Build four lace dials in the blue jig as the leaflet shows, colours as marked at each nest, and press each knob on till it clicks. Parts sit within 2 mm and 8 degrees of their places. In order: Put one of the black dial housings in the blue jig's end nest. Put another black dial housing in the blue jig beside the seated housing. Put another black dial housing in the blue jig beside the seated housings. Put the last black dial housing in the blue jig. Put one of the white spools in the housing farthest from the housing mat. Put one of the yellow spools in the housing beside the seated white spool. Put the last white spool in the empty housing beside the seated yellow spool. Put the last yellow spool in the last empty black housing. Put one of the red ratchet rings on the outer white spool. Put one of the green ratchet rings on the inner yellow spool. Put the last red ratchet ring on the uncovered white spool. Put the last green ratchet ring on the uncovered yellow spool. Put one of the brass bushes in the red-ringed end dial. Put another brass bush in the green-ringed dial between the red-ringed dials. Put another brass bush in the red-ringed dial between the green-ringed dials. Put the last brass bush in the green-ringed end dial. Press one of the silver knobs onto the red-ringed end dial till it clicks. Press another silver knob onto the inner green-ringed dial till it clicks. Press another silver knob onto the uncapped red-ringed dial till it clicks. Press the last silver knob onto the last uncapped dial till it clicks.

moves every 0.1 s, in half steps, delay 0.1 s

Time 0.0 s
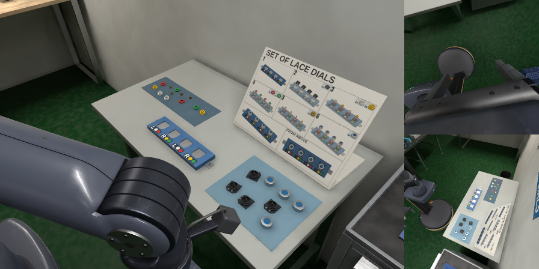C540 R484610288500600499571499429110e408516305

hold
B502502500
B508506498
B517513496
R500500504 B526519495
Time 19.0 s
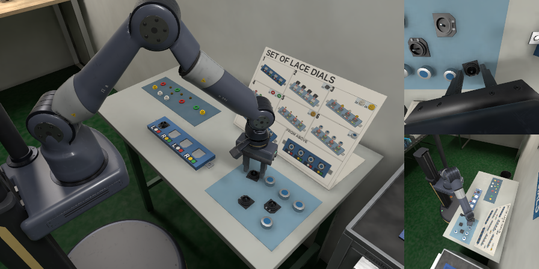C540 R530672401500600501416500554042e474549399

R498506499
hold
hold
R498500499500502500485
hold
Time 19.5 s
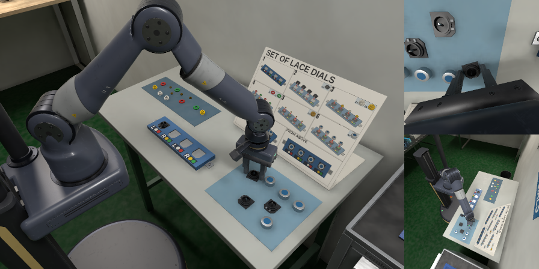C540 R530673401500600501416500554042e475550399

hold
hold
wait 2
R500482500
R498464501500496500500
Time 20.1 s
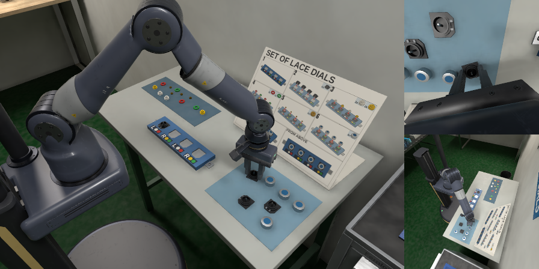C540 R530673401500600501416500555031e474549399

R487450509500480500500
R472448519500460500500
R453456537500438500500
R434472550500420500500
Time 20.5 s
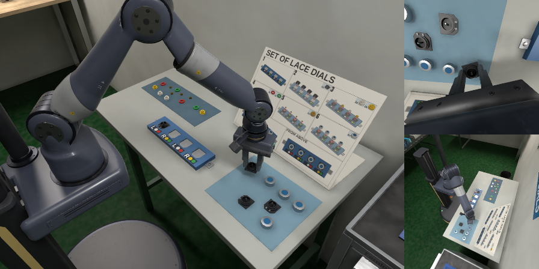C540 R527664403500600501409500541031e469543400

R426484558501412498500
R423494560501410498500
R424498558500410500500
R426500558500412500500
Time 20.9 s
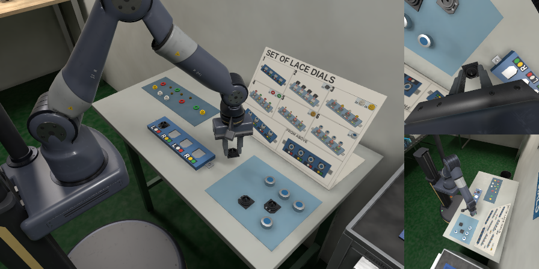C540 R512660415501600500402501479031e460535407

R426500558500412500500
R423500560500410500500
R424498558502410501500
R424498558502410501500
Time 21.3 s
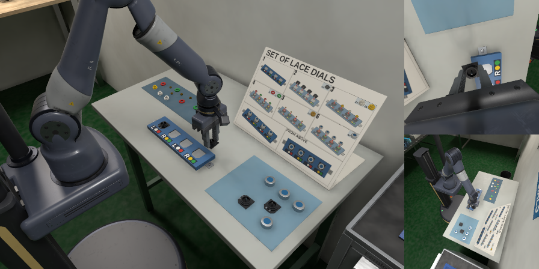C540 R494660430501600500444501417031e450529416

R426500558500410500500
R426500558500412500500
R426502558500412500500
R426506556500412500500
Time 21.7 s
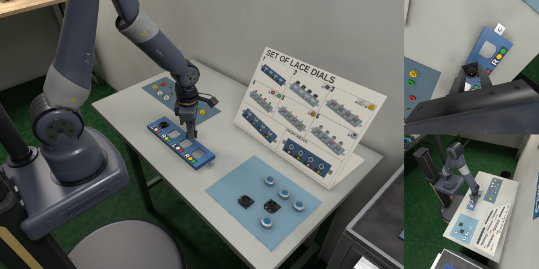C540 R478660443501600500509500400031e442527423

R437512547501422502500
R450516538501436502500
R471520523502458501500
R487518509500478500500
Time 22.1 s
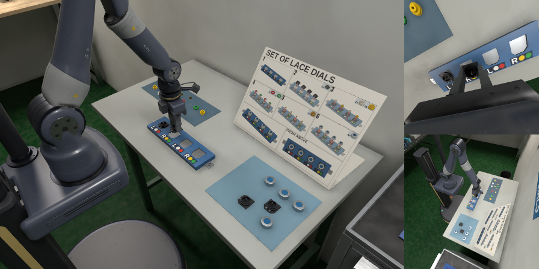C540 R466663452500600501556500417031e439527429

R498510501500492500500
hold
hold
hold
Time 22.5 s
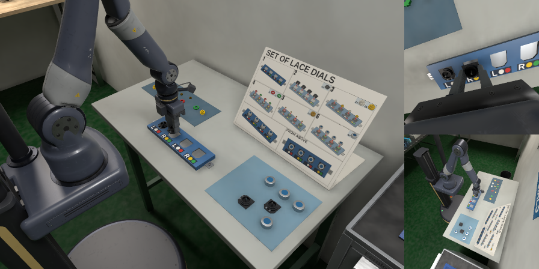C540 R465665454500600501564500423031e440529431

hold
hold
hold
hold
R501500498
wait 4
R501508498500498500500
R501516498
R501518498
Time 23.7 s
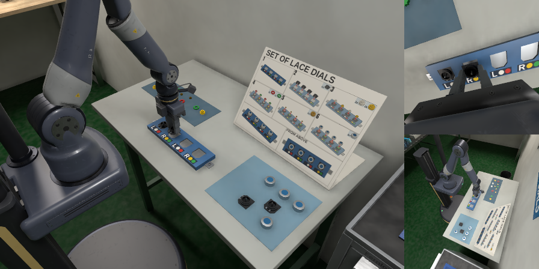C540 R465667453500600500565500424031e440529432

R501516498
R499512498
R500508500
R498506499
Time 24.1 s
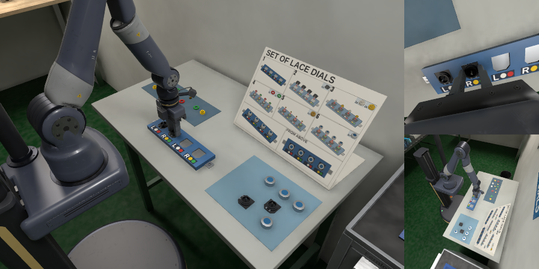C540 R465670453500600501564500424031e443532434

R501508498
hold
R501502498
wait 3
R501500498500500500511
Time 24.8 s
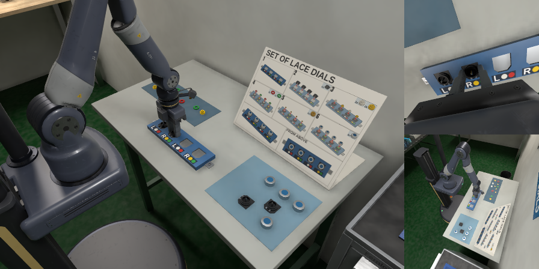C540 R465671453501600501564500424031e443532434

hold
hold
hold
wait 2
R499482498
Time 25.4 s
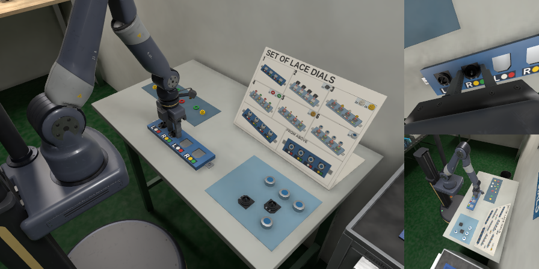C540 R465671453500600500564500424042e443532434

R502464494
R515454477502510501500
R531458457500522500500
R547470436500534500500
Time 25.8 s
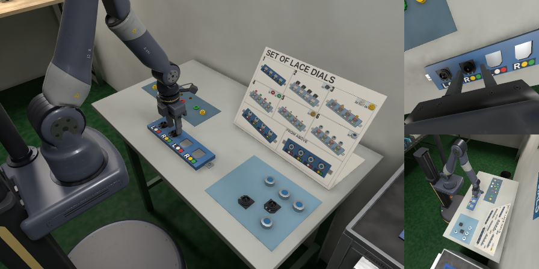C540 R467663450500600501560501420042e440528429

R557484422500544500500
R563494416500548500500
R563498416498548499500
R561500413498548499500
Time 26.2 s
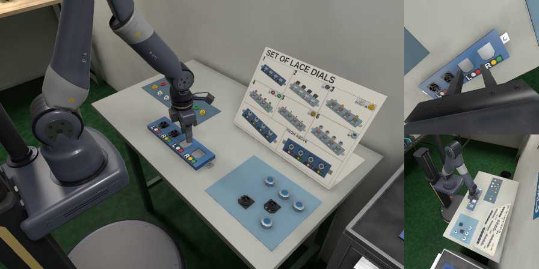C540 R480660433500600501532501405042e443526418

R563500414498550499500
R563500414498550499500
R563500414498548499500
R563500414500548500500
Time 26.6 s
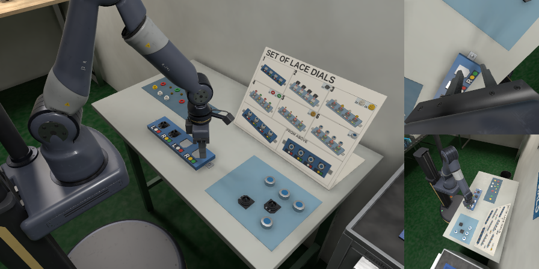C540 R495660412500600500490500401042e452529405

R561500415500548500500
R563498414498550499500
R562500418498548499500
R562502418498548499500
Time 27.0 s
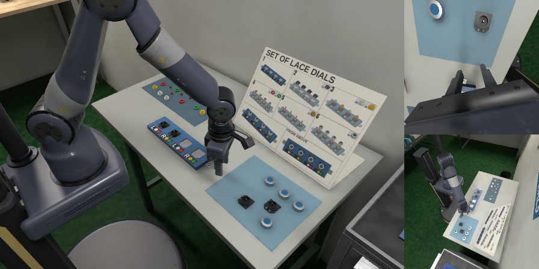C540 R508660394500600500455500411042e459533395

R560508417498548499500
R551516429499544498500
R538524446499536498500
R523524469498522499500
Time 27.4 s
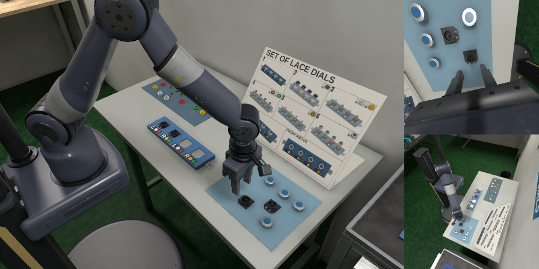C540 R519663379501600500430500428042e464538389

R510522488500510500500
R502512499501504498500
hold
R498498499
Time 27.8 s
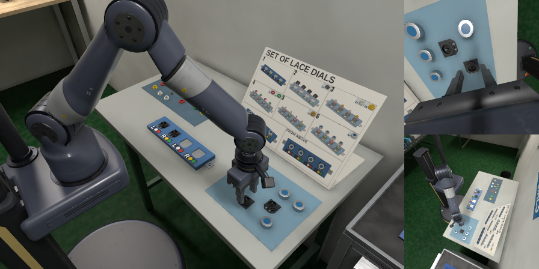C540 R521667376501600500425501434042e468543386

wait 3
R498498501
R497498503
hold
hold
